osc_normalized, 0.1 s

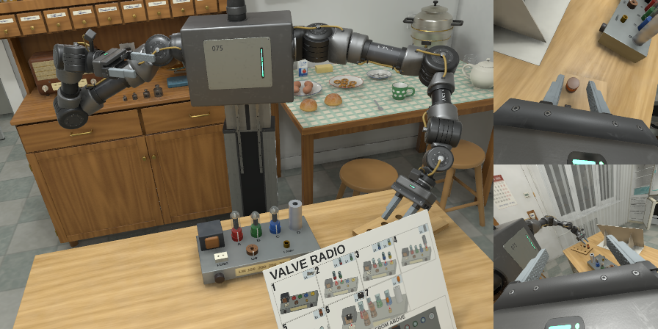R 336 -255 523, 22 97 -7, 97 -22 -2, 110. L 528 437 101, 39 -60 -70, -84 -55 0, 44. Base. Camera 1503 130 912, -85 -8 -53, -5 100 -7

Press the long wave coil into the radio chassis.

[0.000, 0.000, 0.000, 0.000, 0.000, 0.000, -1.00, 0.000, 0.000, 0.000, 0.000, 0.000, 0.000, 0.21, 0.000, 0.000, 0.000]
